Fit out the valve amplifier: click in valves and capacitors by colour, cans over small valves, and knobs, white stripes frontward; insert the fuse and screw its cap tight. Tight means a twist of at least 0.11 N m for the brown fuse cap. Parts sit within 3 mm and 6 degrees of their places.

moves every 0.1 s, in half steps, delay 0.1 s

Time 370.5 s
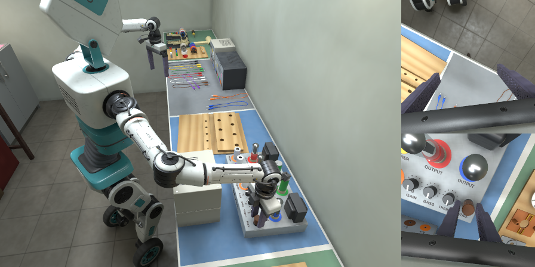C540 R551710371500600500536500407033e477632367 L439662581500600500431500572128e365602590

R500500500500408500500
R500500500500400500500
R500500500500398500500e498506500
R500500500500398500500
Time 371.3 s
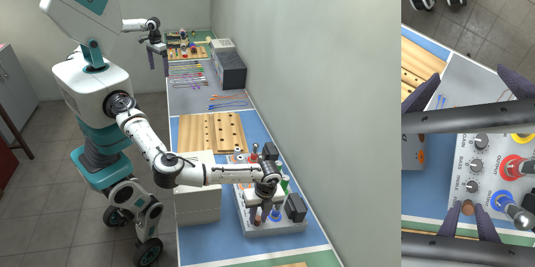C540 R551710371500600500599500515032e476633366 L439662581500600500431500572128e365602590

R500500500500400500500e498508500
R500500500500398500500
R500500500500398500500
R500500500500398500500
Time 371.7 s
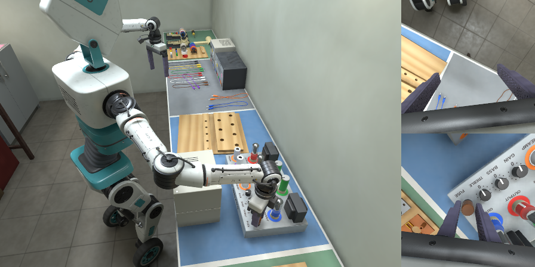C540 R551710371500600501553499585032e476633366 L439662581500600500431500572128e365602590

R500500500500398500500
R500500500500398498500
R500500500500398498500
R500500500500400500500e498502500
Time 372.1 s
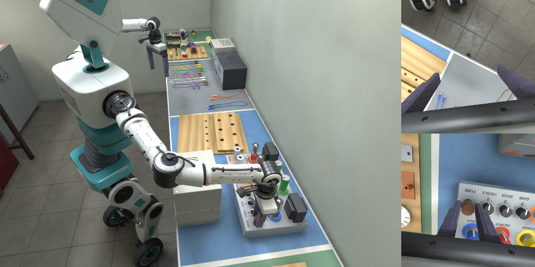C540 R551710371500600501480499598032e476632366 L439662581500600500431500572128e365602590

R500500500498400500500
R500500500498398500500
R500500500500420500500
R500500500500462500500
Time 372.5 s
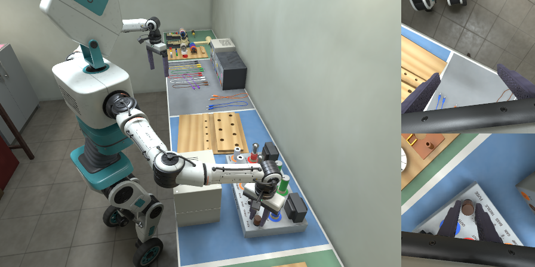C540 R551710371500600500419500558032e477632367 L439662581500600500431500572128e365602590

hold
hold
R500500500500500500495
hold
hold
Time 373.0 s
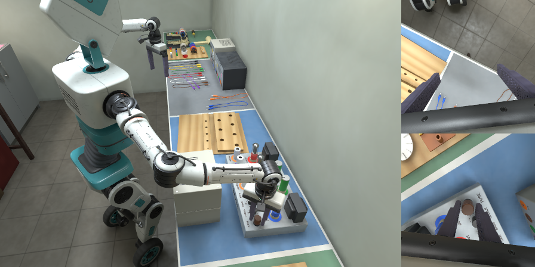C540 R551710371500600500414500550032e477632367 L439662581500600500431500572128e365602590

hold
R500500500500502500495
hold
R500500500500500500495
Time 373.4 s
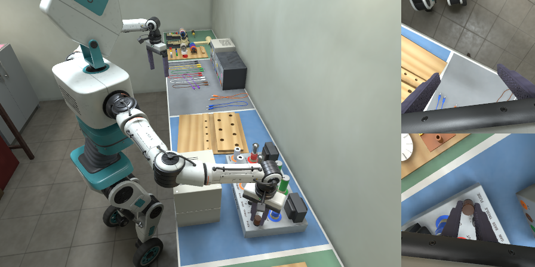C540 R551710371500600500414500551025e477632367 L439662581500600500431500572128e365602590

hold
R500500500500520500500e498510500
R500500500500558500500
R500500500500586500500
R500500500500594500500
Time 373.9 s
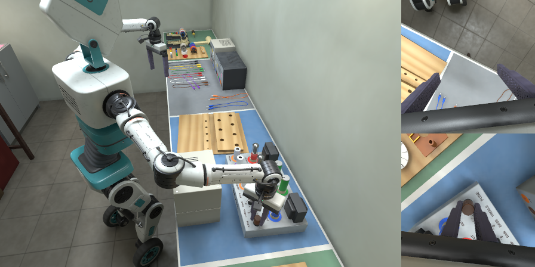C540 R551710371500600500426500567025e477633367 L439662581500600500431500572128e365602590

R498500500500594500500
R498500500500594500500
R498500500502596500500
R498500500500596500500e498504499
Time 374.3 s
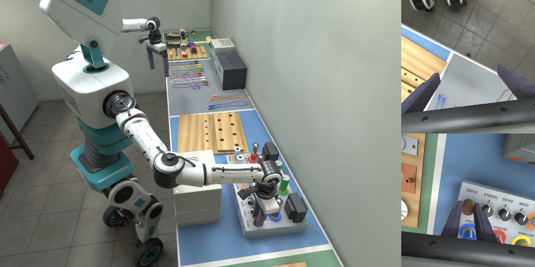C540 R551710371500600500487500599025e477632367 L439662581500600500431500572128e365602590

R498500500500592500500
R498500500502584500500
R498500500500580500500
R499500502500580500500
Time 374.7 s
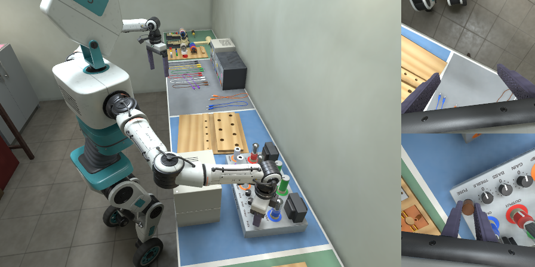C540 R551710371500600500552500585025e476632366 L439662581500600500431500572128e365603590

R499500502502582500500e500508500
R500500500502582500500
R502500500502582500500
R500500500500582500500
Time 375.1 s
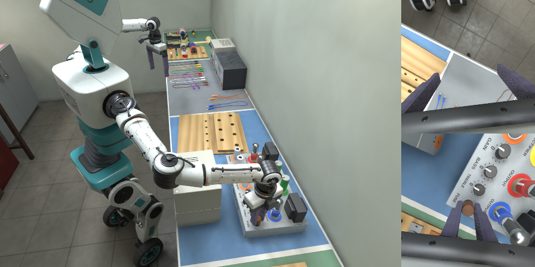C540 R551710371500600500591500541025e476633366 L439662581500600500431500572128e365602590

R500500500500564500500
R500500500500530500500
hold
hold
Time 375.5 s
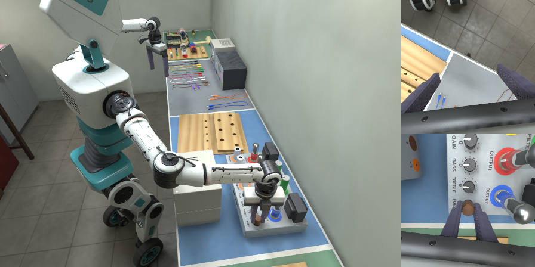C540 R551710371500600500600500499025e477632367 L439662581500600500431500572128e365602590

R500500498500502500510
R500500498500502500508
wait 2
R500500500
hold
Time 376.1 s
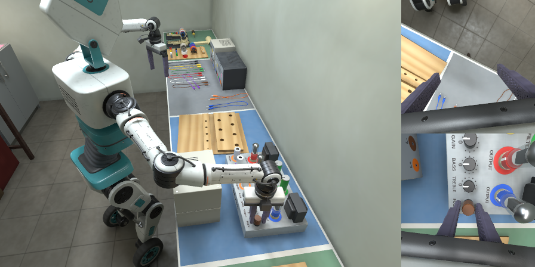C540 R551710371500600500600500499033e477632367 L439662581500600500431500572128e365602590

R500498502
R500482500
R500462500
R500442498
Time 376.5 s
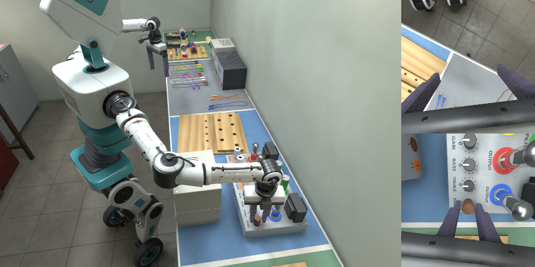C540 R551709371500600500600500499033e476632366 L439662581500600500431500572128e365602590

R494426493
R486418483
R477416471500500500527e486506491
R470422458
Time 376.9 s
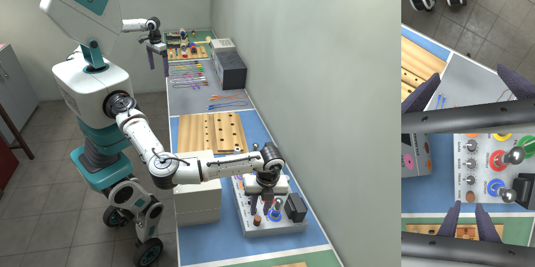C540 R549691369500600500600500498033e474632365 L439662581500600500431500572128e365602590

R464430453500500500537
R462448453e478492487
R468466458e474482486
R479494470e476478487
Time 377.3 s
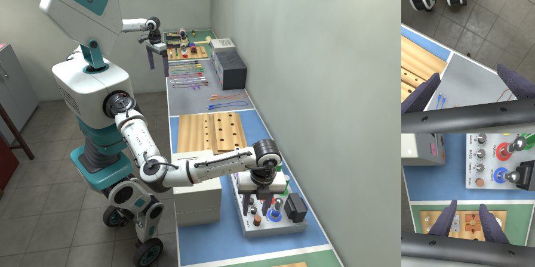C540 R541678359501600500600499498061e470632362 L439661581500600500431500572128e365602590

R486514483
R494514491
hold
hold
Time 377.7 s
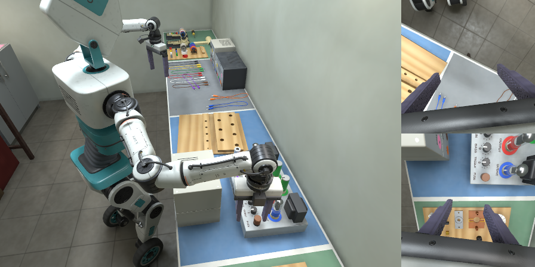C540 R539679355501600500600499498070e466630360 L439662581500600500431500572128e365602590

hold
hold
hold
hold
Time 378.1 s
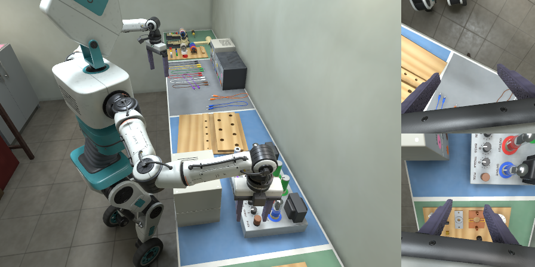C540 R539679355500600500600500498070e466630360 L439662581500600500431500572128e365602590

hold
hold
hold
hold
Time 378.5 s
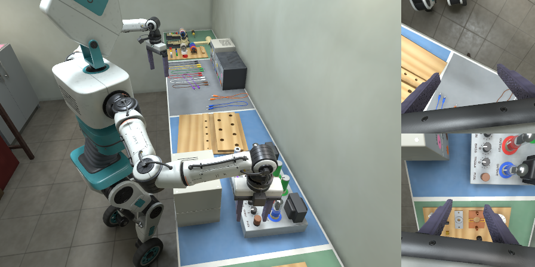C540 R539679355500600500600500498070e466630360 L439662581500600500431500572128e365602590

done
